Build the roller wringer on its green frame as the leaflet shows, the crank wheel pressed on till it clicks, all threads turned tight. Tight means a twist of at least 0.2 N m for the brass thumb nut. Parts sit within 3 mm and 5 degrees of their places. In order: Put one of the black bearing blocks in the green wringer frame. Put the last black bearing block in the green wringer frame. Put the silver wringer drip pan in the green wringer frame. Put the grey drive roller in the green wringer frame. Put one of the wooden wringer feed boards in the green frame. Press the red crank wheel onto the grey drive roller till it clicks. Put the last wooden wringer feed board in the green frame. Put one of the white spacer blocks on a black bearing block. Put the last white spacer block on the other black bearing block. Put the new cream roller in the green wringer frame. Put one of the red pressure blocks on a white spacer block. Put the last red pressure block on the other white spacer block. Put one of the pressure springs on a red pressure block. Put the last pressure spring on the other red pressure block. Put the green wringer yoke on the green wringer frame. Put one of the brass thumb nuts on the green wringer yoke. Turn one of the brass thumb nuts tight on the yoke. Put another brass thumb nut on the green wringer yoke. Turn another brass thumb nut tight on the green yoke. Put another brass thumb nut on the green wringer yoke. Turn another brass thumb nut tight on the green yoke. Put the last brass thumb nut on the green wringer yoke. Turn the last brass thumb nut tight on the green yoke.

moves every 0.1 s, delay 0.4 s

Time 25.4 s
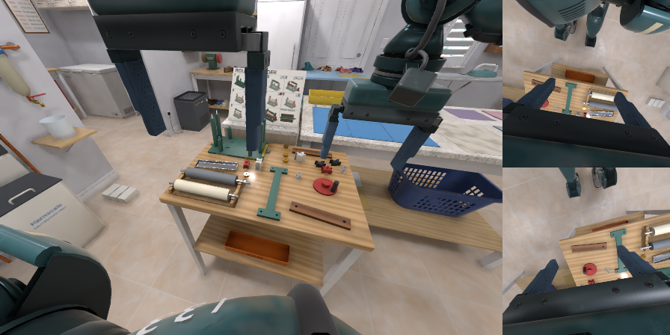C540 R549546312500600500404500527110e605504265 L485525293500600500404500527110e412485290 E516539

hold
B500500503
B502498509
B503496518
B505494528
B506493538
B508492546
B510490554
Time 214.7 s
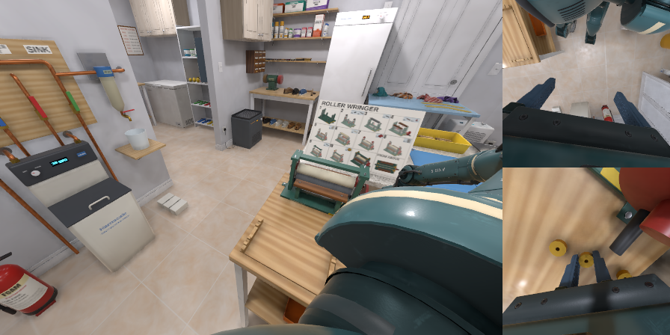C535 R628635356499600500473500596025e611532300 L439528253500600500422500437110e399487192 E461534

R497445504e501484484
R490448511500501501500
R482453519500502500500
R474463527500503500500
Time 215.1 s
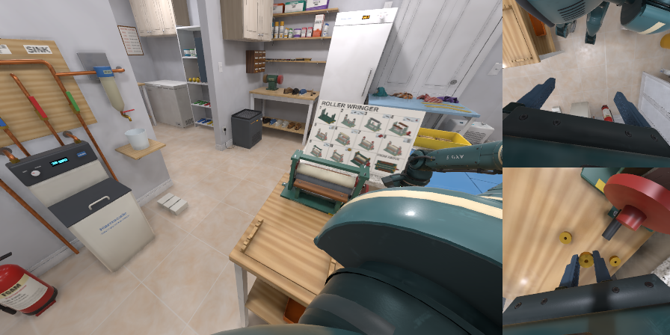C535 R628616356499600500473499596025e612523292 L439528253500600500422500437110e399487192 E461534

R468470533500503500500
R465475536500504500500
R466478535500504500500
R472485529500503501500
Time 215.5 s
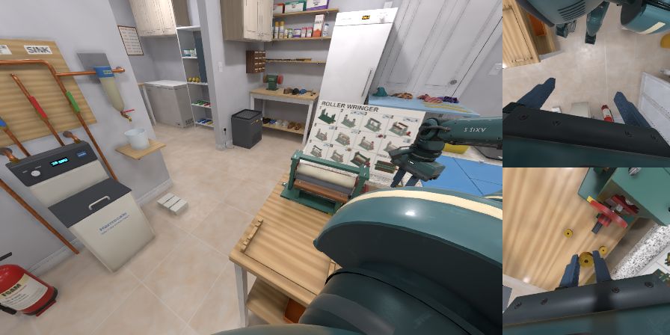C535 R623595362499600501474499597025e610518292 L439528253500600500422500437110e399487192 E461534

R479492522500502501500
R489501513
R496506505
R500506500501500500500
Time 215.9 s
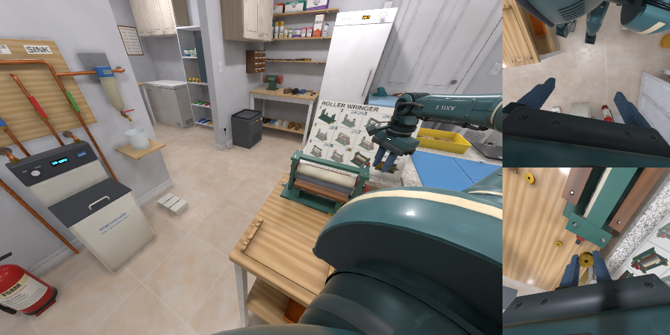C535 R609584376499600500480500598025e607521303 L439528253500600500422500437110e399487192 E461534

R500504499
hold
hold
hold
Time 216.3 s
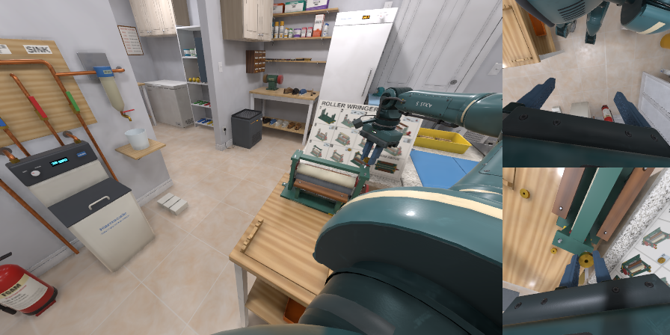C535 R605584381499600500481500598025e605523306 L439528253500600500422500437110e399487192 E461534

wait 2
R500501500
R500504500
R500506500
R500506499
R500505499
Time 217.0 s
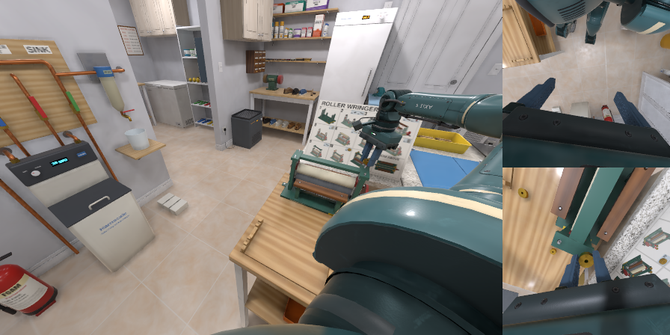C535 R605585381499600500481499598025e606523306 L439528253500600500422500437110e399487192 E461534

R500505500
R499506500
R500500500
hold
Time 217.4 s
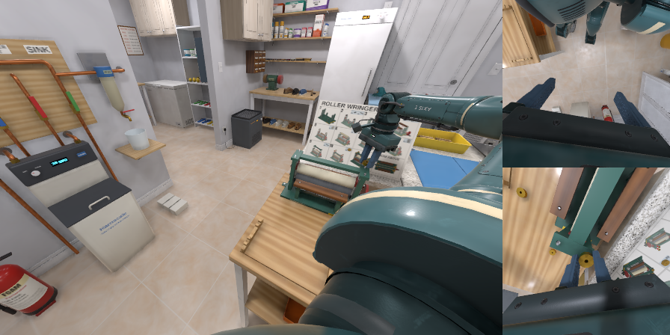C535 R605587380499600500481499598025e606523306 L439528253500600500422500437110e399487192 E461534

hold
hold
hold
hold
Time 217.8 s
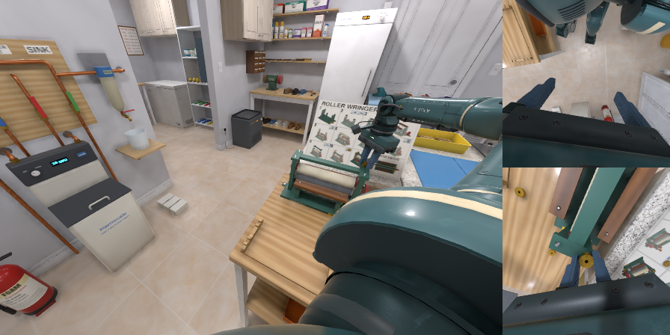C535 R605588381499600500481499598024e606523306 L439528253500600500422500437110e399487192 E461534

R500500500500522500500
R500500500500543500500
R500501499499552500500
R500501499500552501500
R499501499500553501500
R499501499499552501500
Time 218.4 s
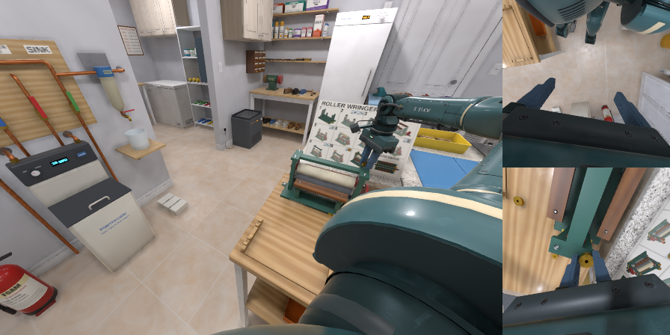C535 R605588381499600500511500599024e605523306 L439528253500600500422500437110e399487192 E461534

R499501499499552501500
R499501498500552501500
R499501498500553501500
R498501498499553501500
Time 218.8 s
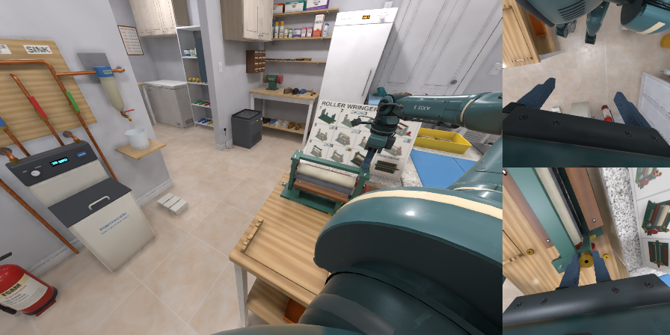C535 R605588381499600501577501564024e604520307 L439528253500600500422500437110e399487192 E461534

R498501498499553501500e497496501
R498501498499552501500
R498501498499552501500
R497501498500552501500
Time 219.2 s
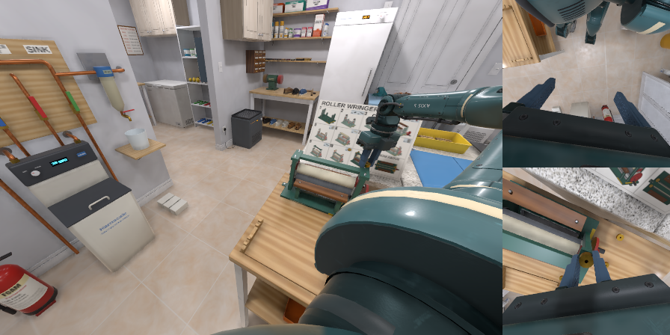C535 R605588381499600501600501493024e602517307 L439528253500600500422500437110e399487192 E461534

R497501498500552502500
R497501498500553502500
R497501498500552502500
R497501499500552501500
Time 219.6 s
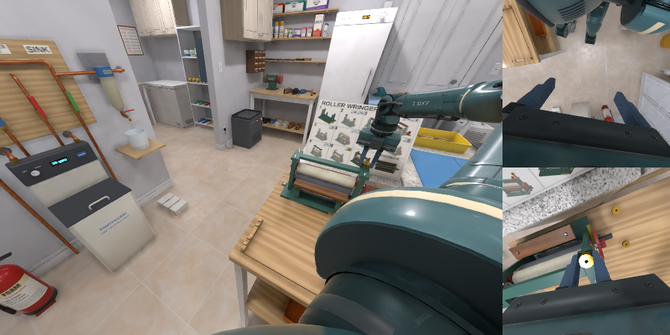C535 R606588381500600501567501426024e601514308 L439528253500600500422500437110e399487192 E461534

R496501499500552501500
R496501499500553501500
R497501499500553501500
R497501499500552501500e493493504
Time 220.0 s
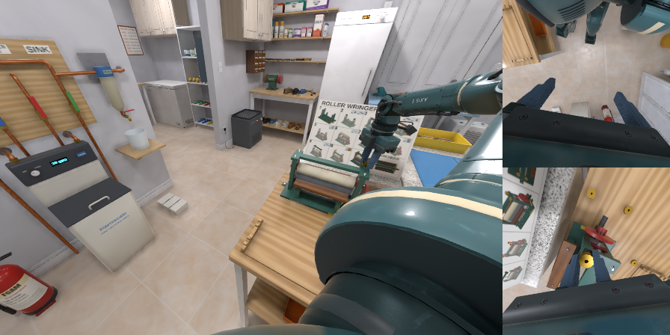C535 R606588381500600501497501400024e597510309 L439528253500600500422500437110e399487192 E461534

R497501500501552501500
R497501500501549501500
R497501500500531501500
R497501500500512501500
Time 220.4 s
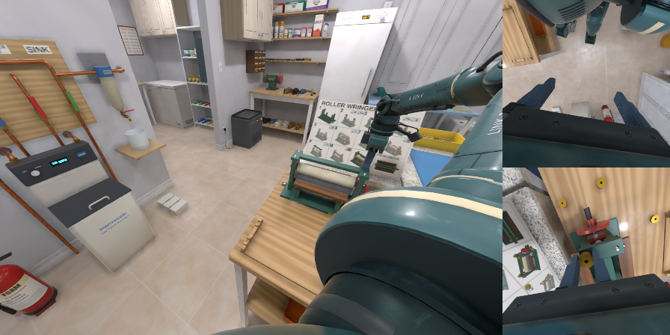C535 R606588381500600500428500430024e594506312 L439528253500600500422500437110e399487192 E461534

hold
hold
R500500500500500500500
hold
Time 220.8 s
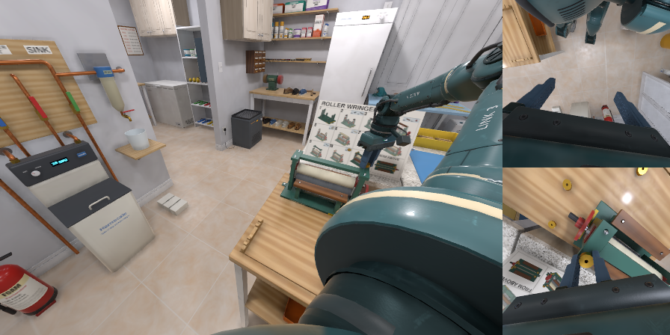C535 R606588381500600500404500471024e591504313 L439528253500600500422500437110e399487192 E461534

hold
hold
R499500500500500500510
hold
hold
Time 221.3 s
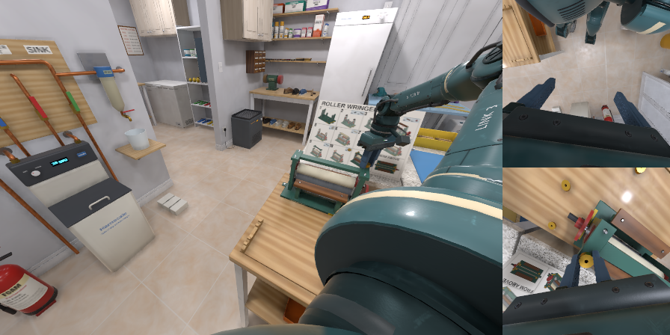C535 R606588380500600500404500472024e591504313 L439528253500600500422500437110e399487192 E461534

hold
R501500500500498500500
R500500501500481501500
R498501501500460501500
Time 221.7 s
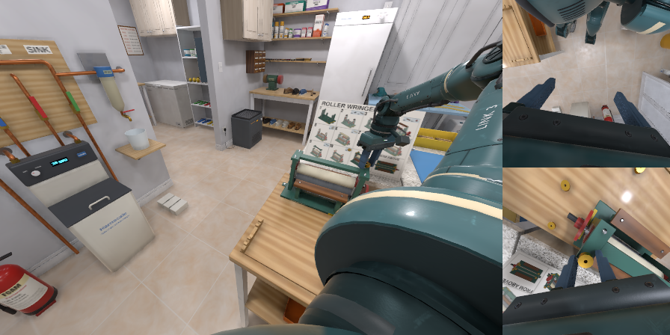C535 R605588380500600500404500472034e591504313 L439528253500600500422500437110e399487192 E461534

R498501500500448500500
R499501499500446500500
R500500500501446500500
R500500500500446500500
R500500500500445500500
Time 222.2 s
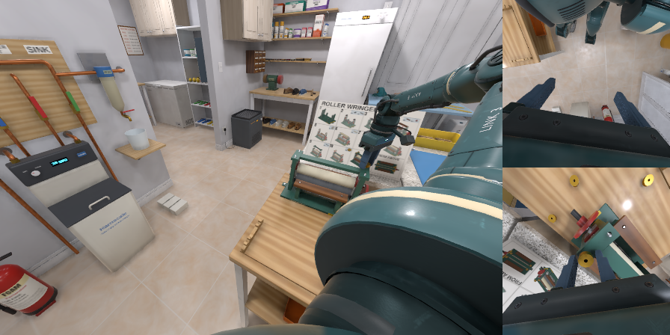C535 R605588381499600500421499438034e594507311 L439528253500600500422500437110e399487192 E461534

R500500501500445500500
R501500501501446499500
R501500500500446499500
R500500499500445500500
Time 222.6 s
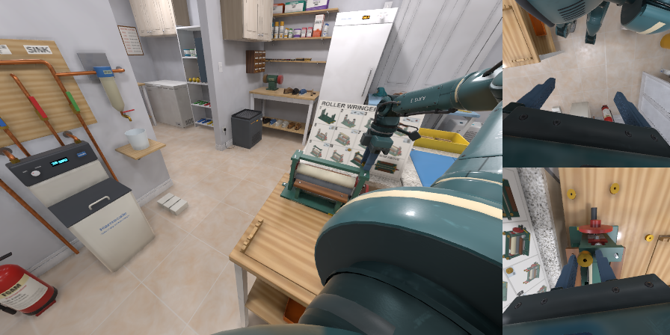C535 R605588380499600500489500401034e598511309 L439528253500600500422500437110e399487192 E461534

R500500500500446500500
R500500500500446500500
R500501500500446500500
R501500500500445500500
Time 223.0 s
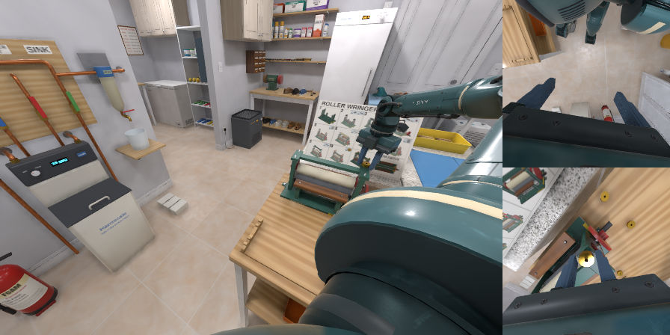C535 R605589381499600500564501423034e601514308 L439528253500600500422500437110e399487192 E461534

R500500500500445500500
R500500500500446500500e505510498
R500500500500446500500
R500500500500446500500
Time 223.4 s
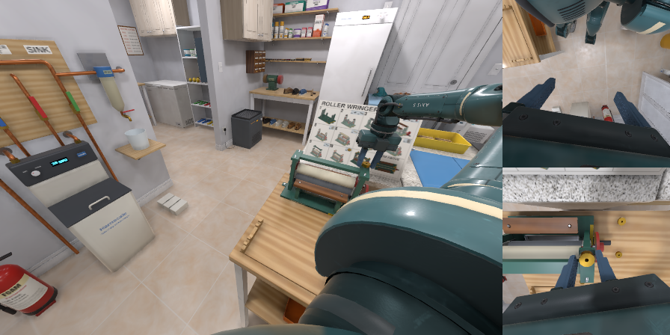C535 R605589381498600500600502492034e603518307 L439528253500600500422500437110e399487192 E461534

R500500500500446500500
R500500500500445500500
R500500500500445500500
R501500500501446500500
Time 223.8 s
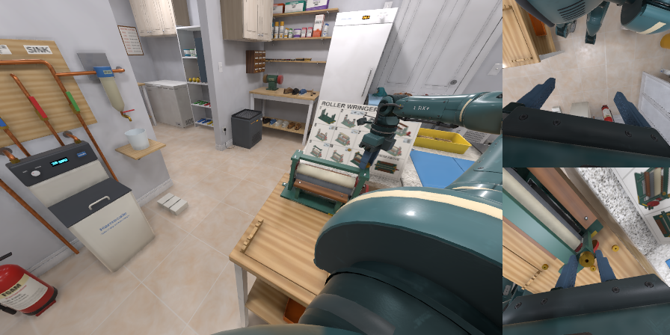C535 R605589381498600500576502565034e604521307 L439528253500600500422500437110e399487192 E461534

R500500500500446500500
R500500500500445500500
R500500500500445500500
R500500500500446500500
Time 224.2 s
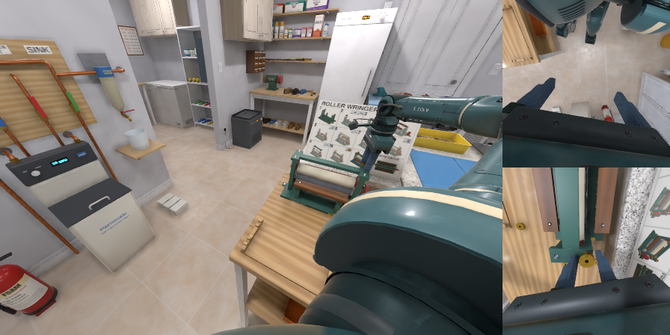C535 R605589381498600500506500600034e605523306 L439528253500600500422500437110e399487192 E461534

R500500500500448500500
R500500500500464500500
R501500500500484500500
hold
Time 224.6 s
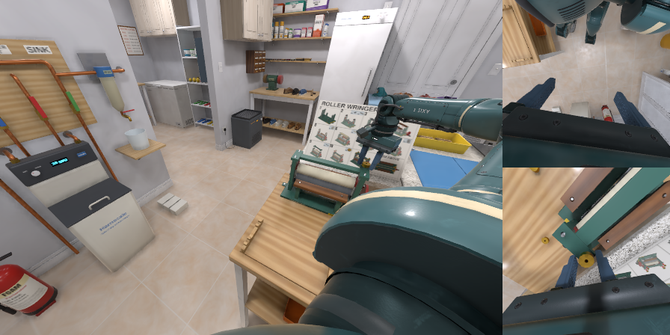C535 R605588381498600500433499574034e606525306 L439528253500600500422500437110e399487192 E461534

R500500500
R500500500500501500486
hold
R500500500
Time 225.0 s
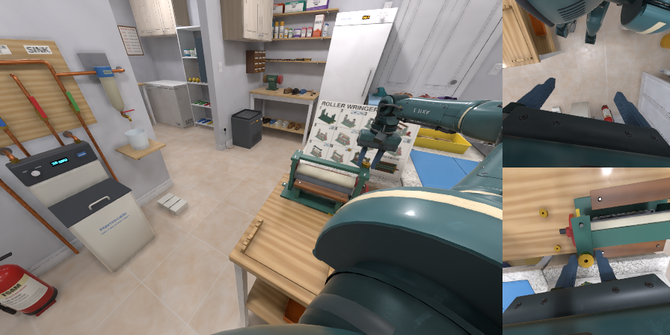C535 R605589381498600500408499539034e606525306 L439528253500600500422500437110e399487192 E461534

hold
R500500500500501500500
R500500500500518500493e501502499
R500500500500541500504
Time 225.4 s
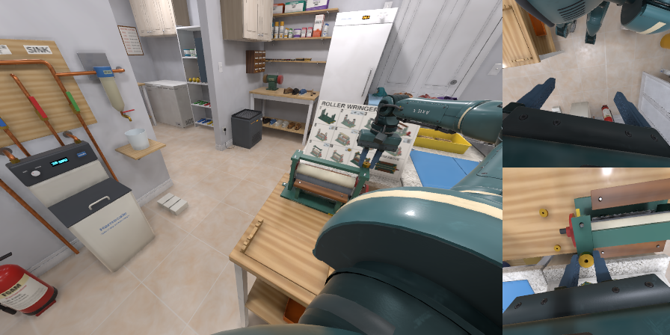C535 R605589381498600500408499540025e606525306 L439528253500600500422500437110e399487192 E461534

R500500500500554500500
R500500500500556500500
R500500500500557500500
R500500500500557500500
R500500500500556500500
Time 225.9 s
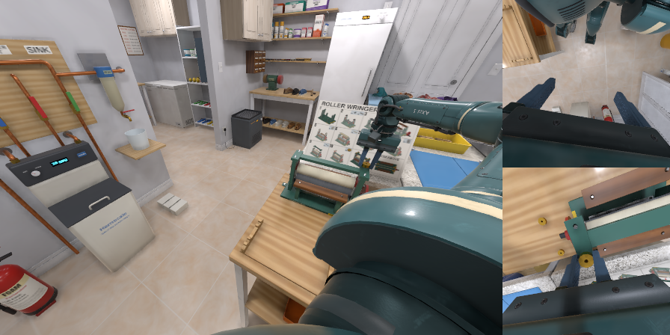C535 R605589381498600500430499571024e606525306 L439528253500600500422500437110e399487192 E461534

R500500500499557500500
R500500500499557500500
R500500499500557500500
R500500499500557500500e499497500
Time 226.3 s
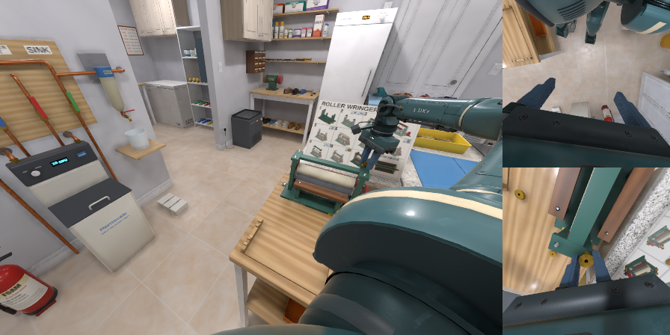C535 R605589381498600500505500600024e605523306 L439528253500600500422500437110e399487192 E461534

R500500499500557500500
R500500499500557500500
R499500499499556501500
R499500499499556501500
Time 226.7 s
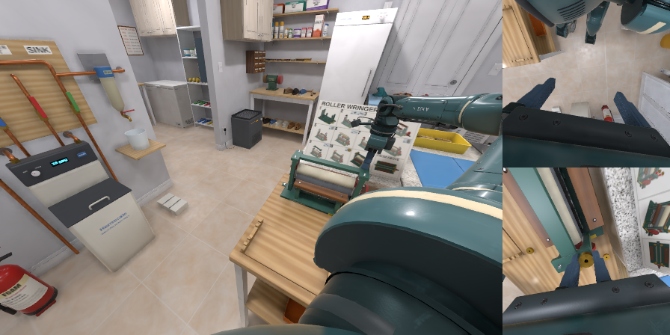C535 R605589381498600500577501564024e604520307 L439528253500600500422500437110e399487192 E461534

R499500499500557500500
R499500499500556500500
R499500499499557501500
R499500499499557501500
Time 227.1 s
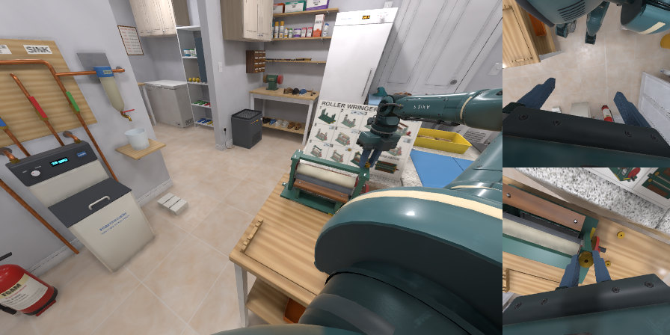C535 R605589381498600500599502487024e603518307 L439528253500600500422500437110e399487192 E461534

R499501499500556501500
R499501499500556500500
R499501499499556500500
R499501499499557501500
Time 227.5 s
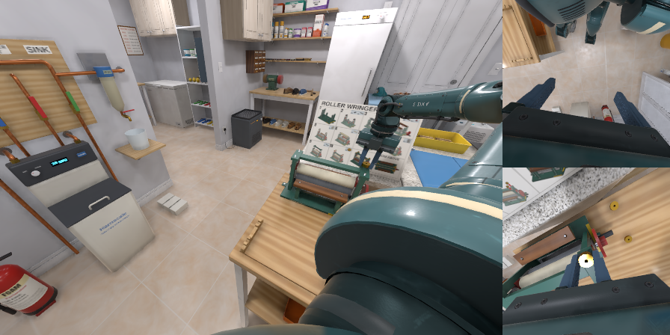C535 R605589381498600501557501418024e600514308 L439528253500600500422500437110e399487192 E461534

R499501499499557501500e493493504
R499501499499556500500
R499501499499556500500
R499501499499557501500
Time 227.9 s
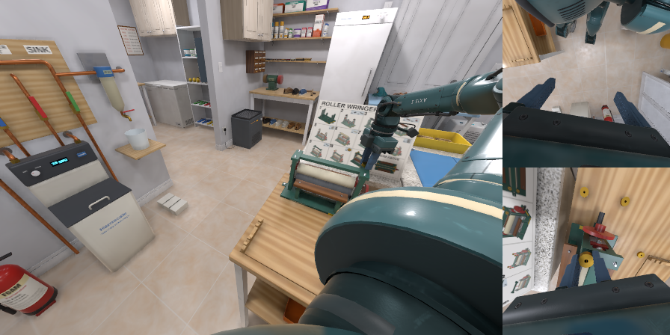C535 R606589381499600501478501402024e597509310 L439528253500600500422500437110e399487192 E461534

R499501499499555501500
R499501499499538500500
R499501499500516500500
hold
